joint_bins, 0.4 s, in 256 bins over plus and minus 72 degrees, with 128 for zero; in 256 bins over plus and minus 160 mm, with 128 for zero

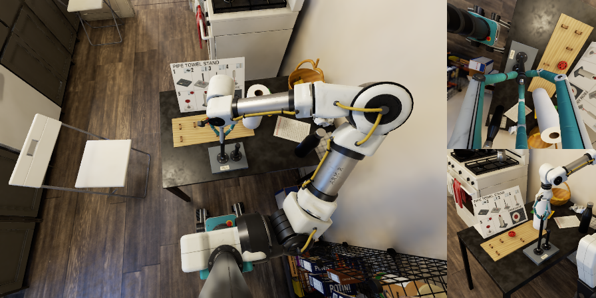R joints 147 28 -121 124 130 -68 85, 445 -63 328, 0 0 -100, 98 -18 0, 21, tips 0 -16 198, 15 7 199, -15 9 199. Torso joints 315. Camera 87 -14 1075, 37 -5 -93, -15 -99 0

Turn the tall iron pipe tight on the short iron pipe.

129 128 127 128 129 129 208 33 128 128 128 128 129 128 128 128 128 128
